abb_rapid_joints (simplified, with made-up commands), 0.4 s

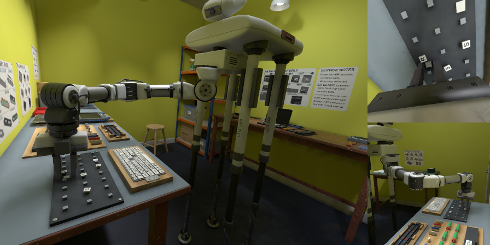R joints 38 84 -91 88 -96 89 -33, 801 61 13, 0 0 -100, -99 12 0, 24. Torso joints 607. Base. Camera 803 602 284, -59 -78 -21, -81 59 8
MoveAbsJ [38.2,84.4,-90.5,88.2,-95.5,89.2,-32.8], v10, fine, tool0;
g_MoveTo 23.6;
Set_torso [607.4];
Set_base [0.0,0.0,0.0];

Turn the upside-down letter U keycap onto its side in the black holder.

MoveAbsJ [38.2,84.4,-90.5,88.3,-95.5,89.2,-32.7], v10, fine, tool0;
g_MoveTo 10.6;
Set_base [-0.1,-0.1,0.0];
